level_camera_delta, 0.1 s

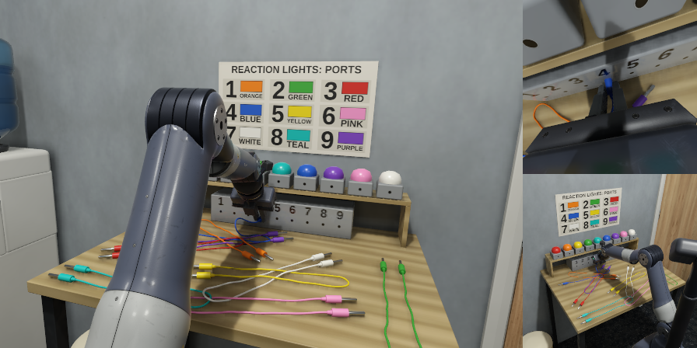R 6 311 936, 20 75 63, 96 0 -29, 13. Base. Camera 1175, 1 20 98, 100 -3 0

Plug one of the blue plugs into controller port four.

R500499500500499500513 B500500500
